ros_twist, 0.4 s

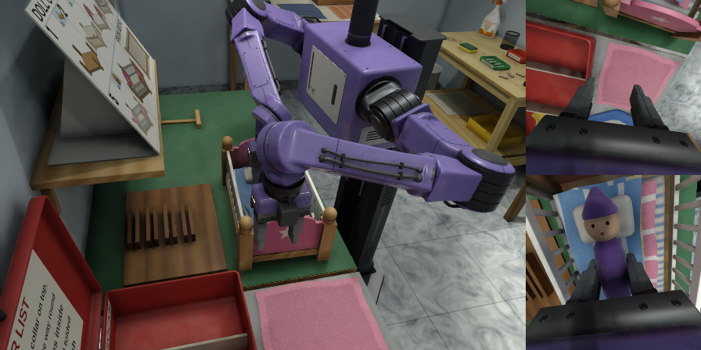R 344 140 116, -2 -12 -99, -99 14 0, 41. L 435 434 231, 0 0 -100, -100 6 0, 55. Base. Camera 656 888 793, -29 -72 -63, -94 34 5

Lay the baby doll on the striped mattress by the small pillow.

right_twist: {linear: {x: 0.000, y: 0.000, z: -0.014}, angular: {x: 0.00, y: 0.00, z: 0.00}}
right_gripper: {position: 0.037}
left_twist: {linear: {x: 0.000, y: 0.000, z: 0.000}, angular: {x: 0.00, y: 0.00, z: 0.00}}
left_gripper: {position: 0.055}
cmd_vel: {linear: {x: 0.000, y: 0.000}, angular: {z: 0.000}}
